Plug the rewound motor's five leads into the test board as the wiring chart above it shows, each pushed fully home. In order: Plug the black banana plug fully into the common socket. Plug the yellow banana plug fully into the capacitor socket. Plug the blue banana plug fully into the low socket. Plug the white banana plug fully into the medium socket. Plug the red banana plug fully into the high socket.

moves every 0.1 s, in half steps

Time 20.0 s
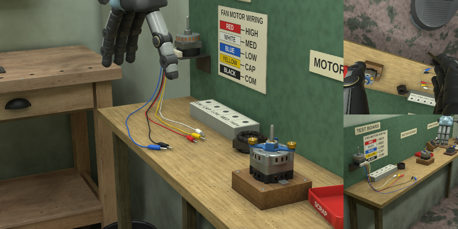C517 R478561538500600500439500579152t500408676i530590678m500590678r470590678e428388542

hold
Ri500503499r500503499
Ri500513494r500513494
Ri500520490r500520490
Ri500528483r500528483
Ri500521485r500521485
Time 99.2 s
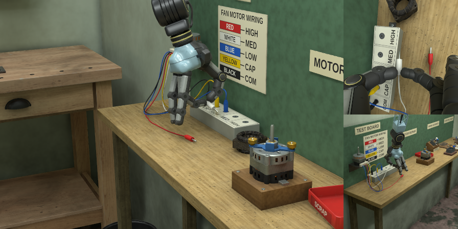C517 R517609630534594496414529457004t500482658i530608671m500509661r470595676e444441629

R527480492534514505500
R523482493534514505500
R523484495532514504500
R523486497532514504500
R520488499532514504500
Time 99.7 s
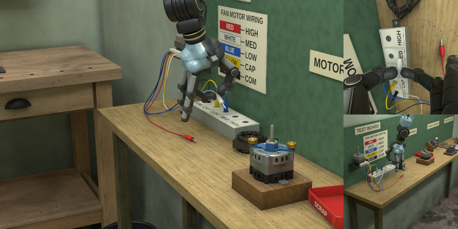C517 R524605630531593519409535479004t500482658i530608671m500509661r470595676e456437599

R519488497529512506500
R518490499529512506500
R518492499529512506500
R516494500529512506500
R516494502529512506500
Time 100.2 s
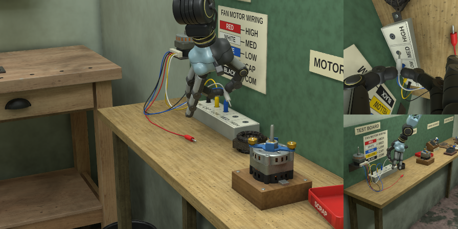C517 R528602630530587539405533499004t500482658i530608671m500509661r470595676e464443564

R514496502529512506500
R514498502529514506500
R514500502531514508500
R514502504533514509500e479620358
R514502500531514506500e471624375
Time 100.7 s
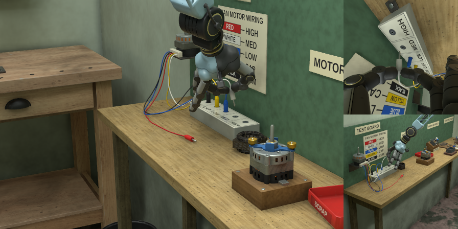C517 R532602631530577557405523520004t500482658i530608671m500509661r470595676e462465529

R509502505531512508500e464630392
R507504507531512508500e457636403
R507506505529512508500e452634421
R506510503529512508500e449632434
R505506505529512508500t500512492m500483490r500499501e445630448
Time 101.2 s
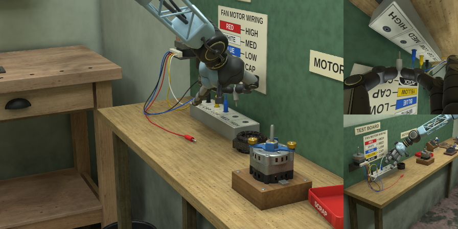C517 R535603632532562572406508535004t500482658i530608671m500509661r470595676e452497507

R501512504527512508500m500482489
R503516505522508505500t500513491m500481488
R503520506514506504500t500511493m500484490
Rt500510493m500486491
R500504502t500507495i500499501m500491495r500498500
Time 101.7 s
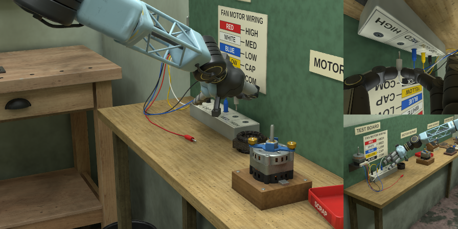C517 R535606634533554577409498540004t500482658i530607671m500510661r470594677e443520502

Rt500506496m500492496r500499500
Ri500500499
Ri500501499r500501499
Ri500499500e500498500
Ri500495503r500501500e506488503
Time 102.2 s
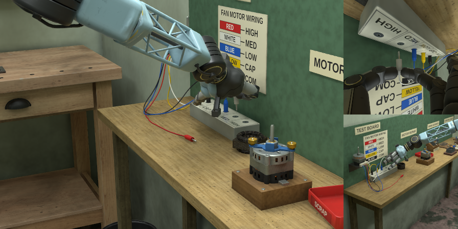C517 R535606634533554578409499540004t500482657i530606671m500510661r470593676e443520502

Re510480503
Ri500495503r500501500e512480504
Re510482503
R498502500e509486505
R498508500502500502500e501500504
